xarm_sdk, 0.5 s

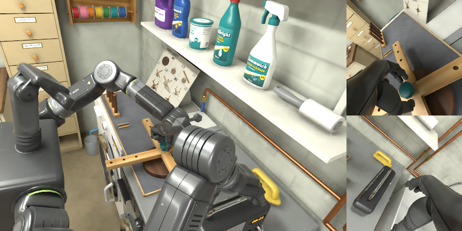R 439 -401 333, 0 0 -100, 100 0 0, 96, tips 15 -12 123, 21 106 124, 4 106 125, -13 107 122, -28 104 102. L 502 30 117, 2 0 -100, -1 -100 0, 46, tips 15 -16 124, 23 -77 125, 6 -77 125, -10 -40 66, -21 -40 59. Base. Camera 167 -611 762, 41 72 -57, 89 -44 8
right.set_servo_cartesian([439.1, -401.1, 332.7, -179.9, -0.1, 90.0])
right.set_gripper_position(850)
right.move_thumb(15.0, -12.0, 123.1)
right.move_index(21.1, 105.6, 124.2)
right.move_middle(3.9, 106.3, 125.3)
right.move_ring(-12.5, 106.7, 121.6)
right.move_little(-28.1, 104.4, 102.2)
left.set_servo_cartesian([501.9, 30.3, 117.0, 179.7, -0.9, -0.3])
left.set_gripper_position(404)
left.move_thumb(15.0, -16.4, 124.0)
left.move_index(23.3, -77.2, 125.5)
left.move_middle(6.2, -77.0, 125.1)
left.move_ring(-10.2, -40.3, 66.1)
left.move_little(-21.2, -39.5, 59.1)
base.move(0.0, 0.0, 0.0)

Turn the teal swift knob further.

right.set_servo_cartesian([438.5, -401.1, 332.6, -179.8, 0.0, 90.0])
left.set_servo_cartesian([500.2, 31.5, 115.4, 179.8, -0.2, 15.6])
left.move_thumb(15.1, -16.5, 124.1)
left.move_index(23.1, -77.1, 125.4)
left.move_middle(6.3, -77.4, 125.2)
left.move_ring(-10.3, -40.2, 66.1)
left.move_little(-20.9, -39.6, 59.2)
base.move(0.0, -0.1, 0.0)
